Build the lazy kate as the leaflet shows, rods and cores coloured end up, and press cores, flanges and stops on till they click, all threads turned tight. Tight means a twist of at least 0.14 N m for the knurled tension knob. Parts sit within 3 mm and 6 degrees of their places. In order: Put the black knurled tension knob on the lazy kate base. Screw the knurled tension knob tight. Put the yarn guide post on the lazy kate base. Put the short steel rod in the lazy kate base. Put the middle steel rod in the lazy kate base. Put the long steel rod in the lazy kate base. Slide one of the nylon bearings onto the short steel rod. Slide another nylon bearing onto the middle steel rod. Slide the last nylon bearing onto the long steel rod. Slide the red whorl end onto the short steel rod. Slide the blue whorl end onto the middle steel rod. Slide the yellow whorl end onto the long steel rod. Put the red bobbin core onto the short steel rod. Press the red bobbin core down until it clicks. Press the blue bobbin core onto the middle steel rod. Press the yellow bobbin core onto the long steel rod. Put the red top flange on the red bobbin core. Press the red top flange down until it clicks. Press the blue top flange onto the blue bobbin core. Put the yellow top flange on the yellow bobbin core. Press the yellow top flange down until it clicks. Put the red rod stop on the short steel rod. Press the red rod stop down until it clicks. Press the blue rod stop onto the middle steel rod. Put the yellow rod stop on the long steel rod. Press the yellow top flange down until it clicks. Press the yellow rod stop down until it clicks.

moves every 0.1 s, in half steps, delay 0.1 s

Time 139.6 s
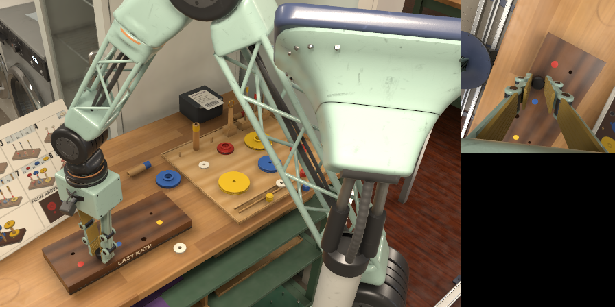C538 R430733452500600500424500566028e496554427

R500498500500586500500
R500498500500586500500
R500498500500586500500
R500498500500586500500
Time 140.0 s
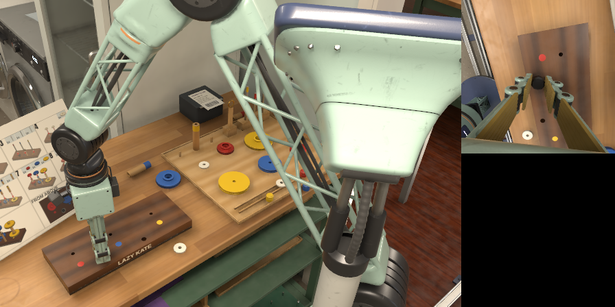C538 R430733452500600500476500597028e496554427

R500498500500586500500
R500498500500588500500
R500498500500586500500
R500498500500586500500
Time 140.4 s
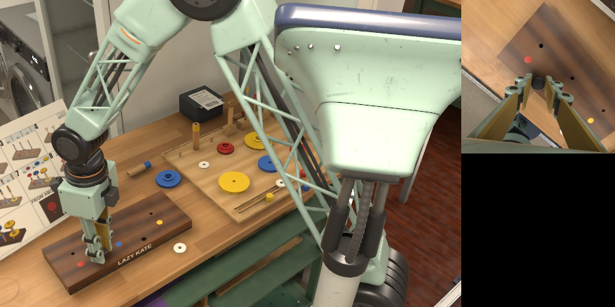C538 R430733452500600500538500593028e496554427

R500498500500586500500
R500498500500586500500
R500498500500586500500
R500498498500586500500
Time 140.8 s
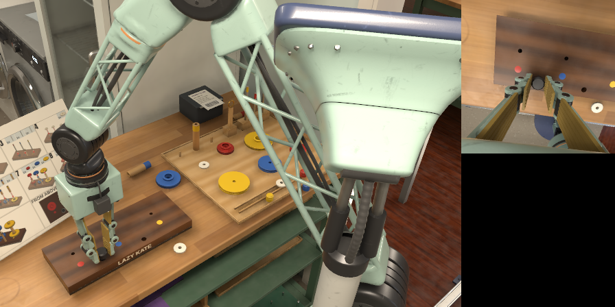C538 R430733452500600500584500554028e496554427

R500498498500588500500
R500498498500588500500
R500498500500586500500
R500498500500586500500
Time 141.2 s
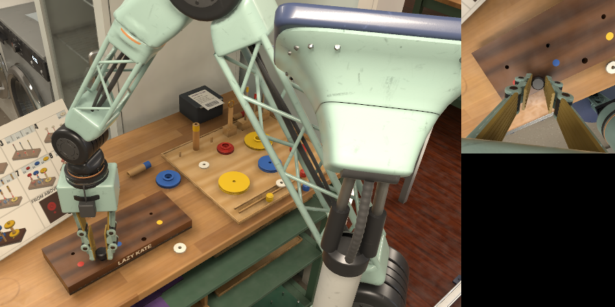C538 R430733452500600500600500494028e496554427

R500498500500586500500
R500498498500586500500
R500498498498586500500
R500498498498586500500
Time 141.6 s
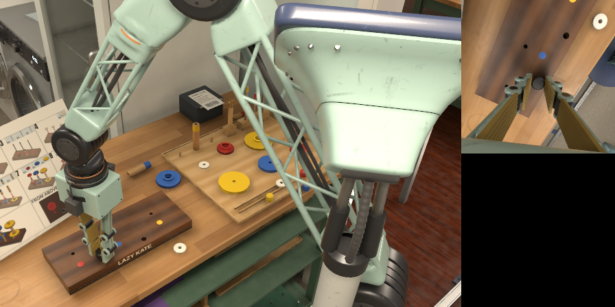C538 R430733452500600500578500437028e496554427

R500498500500586500500
R500498500500586500500
R500498500498586500500
R500496498500586500500
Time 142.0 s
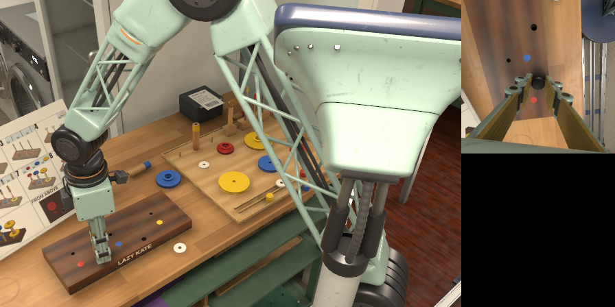C538 R430733452500600500527500404028e496554427

R500496498500586500500
R500496500500562500500
R500496500498528500500
hold
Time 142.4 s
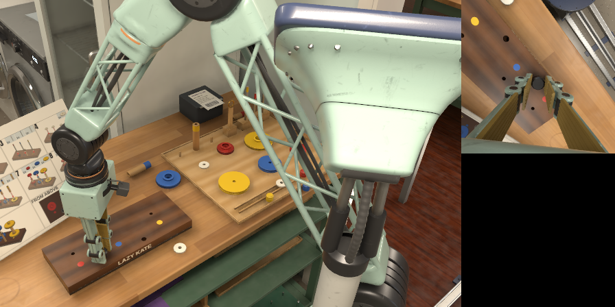C538 R430733452500600500484500401028e496554427

R500496500500500500500
hold
hold
hold
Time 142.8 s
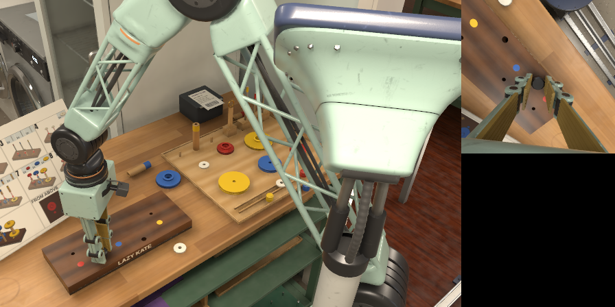C538 R430733452500600500484500401028e496554427

hold
hold
R500494500
hold
hold
R500492500500500500510
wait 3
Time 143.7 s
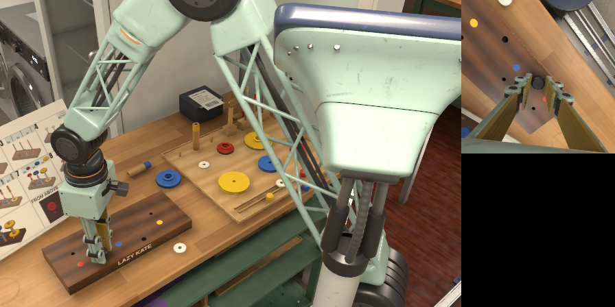C538 R430732452500600500484500401039e497554427

R500504500500490500500
R500502500500460500500
R500500500500432500500
R500500500500418500500
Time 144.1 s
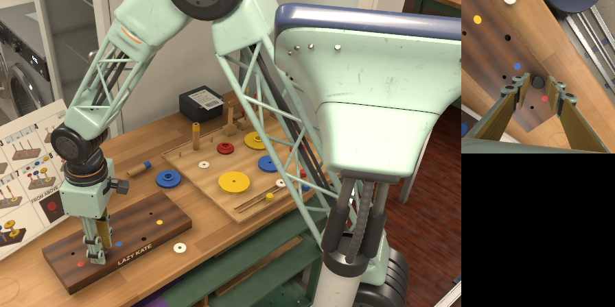C538 R430733452500600500502500400038e497554427

R500500500498416500500
R500500500498416500500
R500500500500416500500
R500500500500416500500
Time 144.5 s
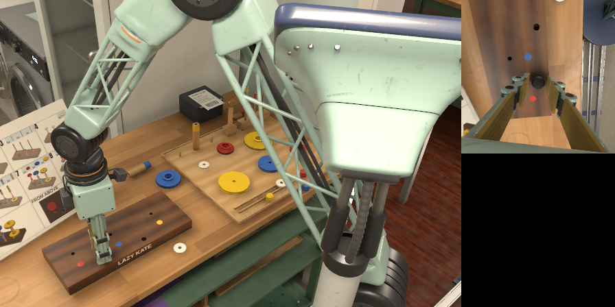C538 R430733452500600499558500419038e497554427

R500500500500416500500
R500500500500416500500
R502500498500416500500
R500500500500416500500
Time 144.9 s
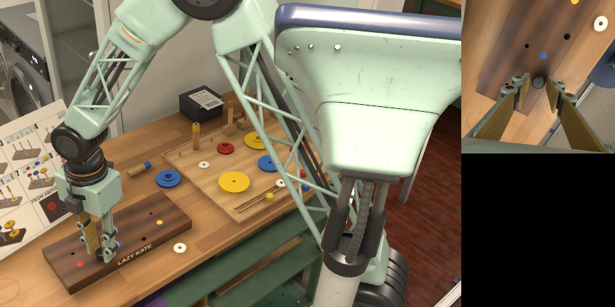C538 R430733452500600500594500466038e497554427

R500500500500416500500
R500500500500416500500
R500500500500418500500
R500500500500418500500
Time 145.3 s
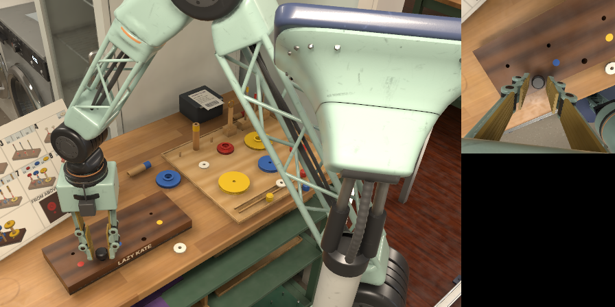C538 R430733452500600500597500526038e497554427

R500500500500416500500
R500500500500416500500
R500500500500416500500
R500500500500416500500
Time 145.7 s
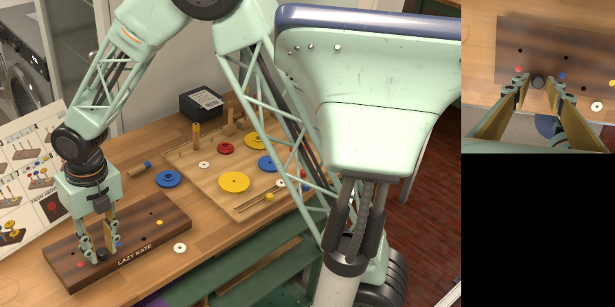C538 R430733452500600500565500576038e497554427

R500500500500416500500
R500500500500432500500
R500500500500464500500
hold
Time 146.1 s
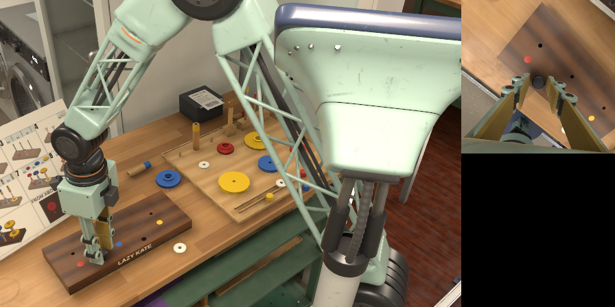C538 R430733452500600500518500598038e497554427

R500500500500500500500
hold
R500500500500500500485
hold
hold
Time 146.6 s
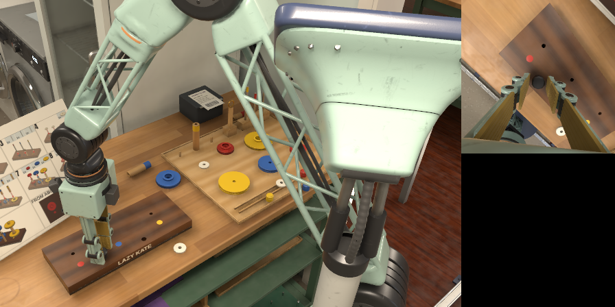C538 R430733452500600500516500599034e497554427

hold
hold
hold
R500500500500516500500
R500500500500548500500
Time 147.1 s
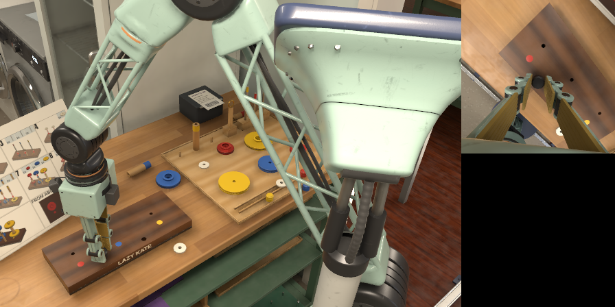C538 R430733452500600500517500599028e497554427

R500500500500574500500
R500500500500586500500
R500500500500586500500
R500500500500586500500
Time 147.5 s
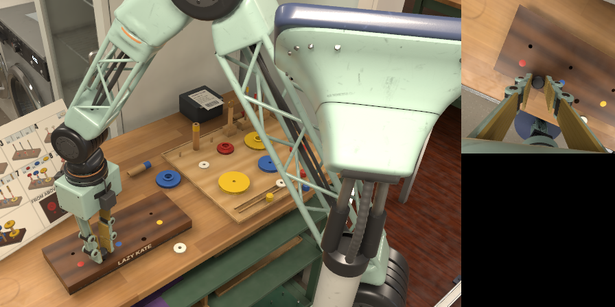C538 R430733452500600500564500577028e497554427

R500500500500586500500
R500500500500586500500
R500500500500586500500
R500500500500586500500
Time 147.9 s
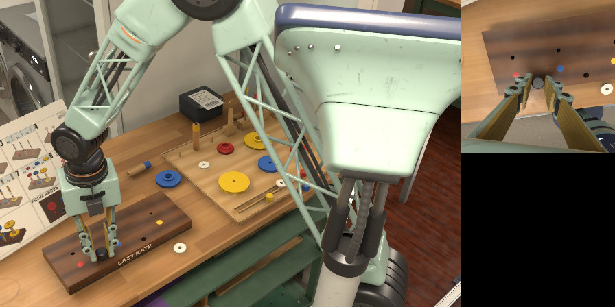C538 R430733452500600500597500526028e497554427

R500500500500586500500
R500500500500586500500
R500500500500586500500
R500500500500586500500
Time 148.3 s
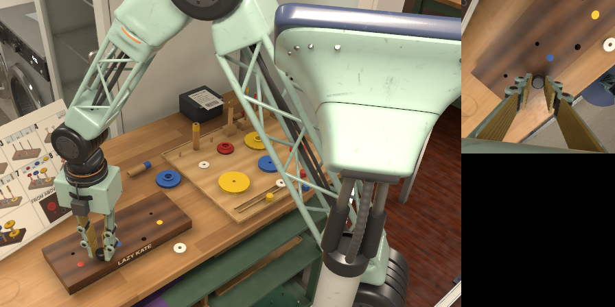C538 R430733452500600500593500465028e497554427

R500500500500586500500
R500500500500586500500
R500500500500586500500
R500500500500586500500
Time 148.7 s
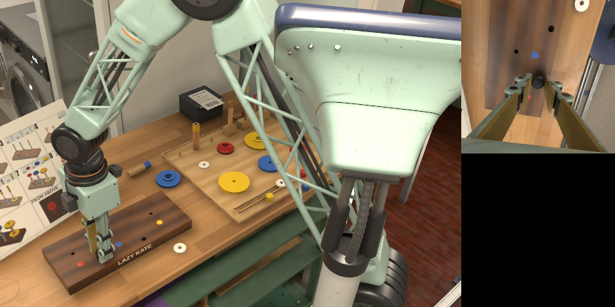C538 R430733452500600500556500417028e496554427

R500500500500576500500
R500498500500546500500
R500498500500518500500
hold
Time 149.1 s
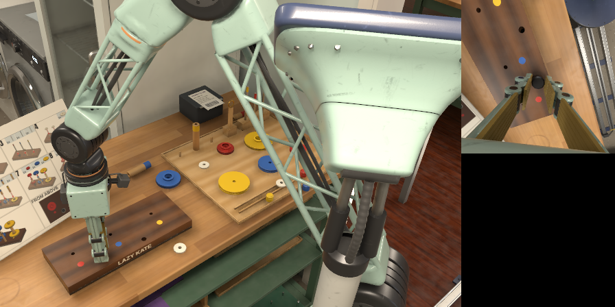C538 R430733452500600500516500401028e497554427

hold
hold
hold
R500500500
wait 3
R500500500500504500500
R500500500500528500500
R500500500500548500500
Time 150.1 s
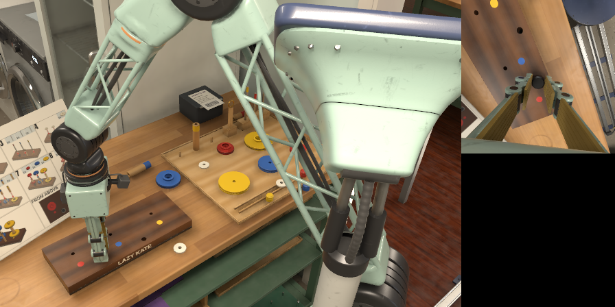C538 R430733452500600500510500400028e496554427

R500500500500540500500
R500500500500520500500
hold
hold
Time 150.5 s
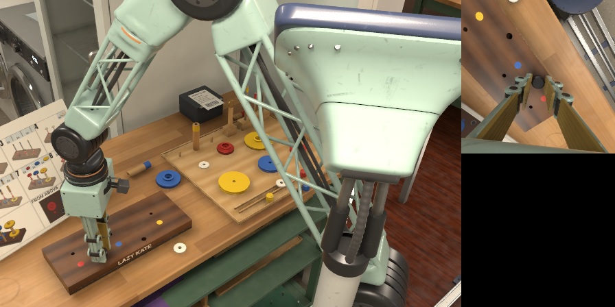C538 R430733452500600500493500400028e496554427

hold
hold
R502502500
hold
hold
R502502500500502498511
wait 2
R500502500500502500500
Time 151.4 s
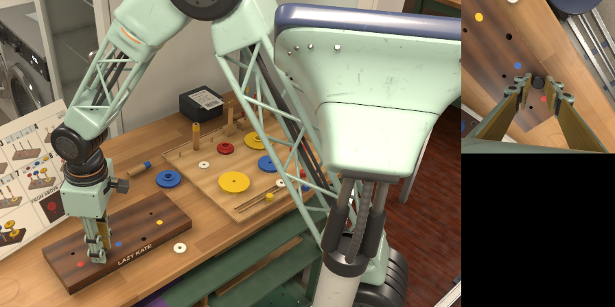C538 R430733452500600500492500400039e496554427

hold
hold
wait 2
R500480500
R505462507
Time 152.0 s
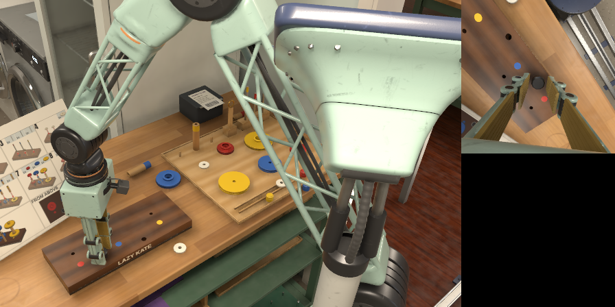C538 R430732452500600500491500400039e497554426

R519454534
R534462564500498500486
R547470588500494500500
R555476597500490500500
